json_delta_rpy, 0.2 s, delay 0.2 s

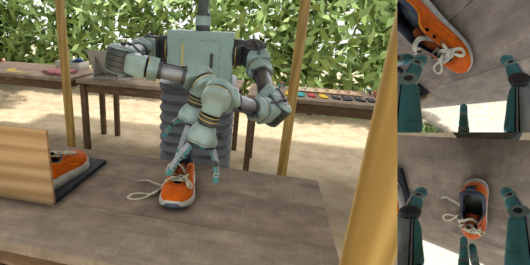R 395 -9 131, 2 -27 -96, 48 85 -23, 142, tips 0 -82 147, 71 41 147, -71 41 147. L 571 48 123, 1 -28 -96, 13 95 -28, 142, tips 0 83 146, 71 -41 146, -70 -41 147. Base. Camera 1448 172 535, -94 -11 -32, -13 99 5

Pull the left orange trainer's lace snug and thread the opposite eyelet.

{"right": {"position": {"x": 1.1, "y": -1.6, "z": -18.4}}, "left": {"position": {"x": -2.1, "y": -2.1, "z": -18.1}}}
